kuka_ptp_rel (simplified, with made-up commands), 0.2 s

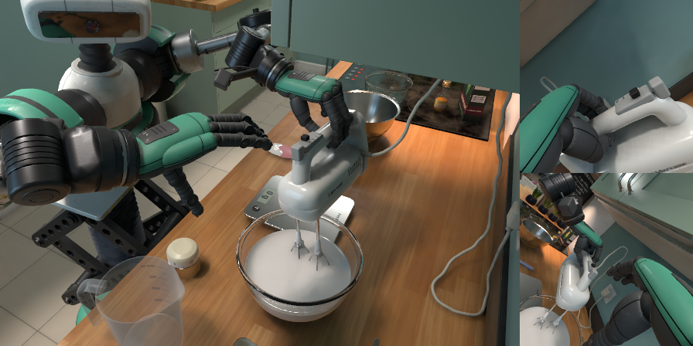R joints 91 91 -51 108 137 -56 -40, 460 -282 322, 43 40 -81, 42 70 57, 96, tips 15 -13 123, 21 106 124, 4 106 125, -13 107 122, -28 104 102. L joints 114 20 -82 100 44 -72 72, 574 -90 275, 50 -16 -85, -82 23 -52, 0, tips 13 -39 121, 23 -53 122, 5 -49 123, -10 -44 56, -22 -42 51. Torso joints 228. Base. Camera 631 -657 632, -25 76 -61, 95 31 0

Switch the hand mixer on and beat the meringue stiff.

L: PTP_REL {A1 0.01, A2 0.15, A3 0.04, A4 0.22, A5 0.03, A6 -0.08, A7 0.04}
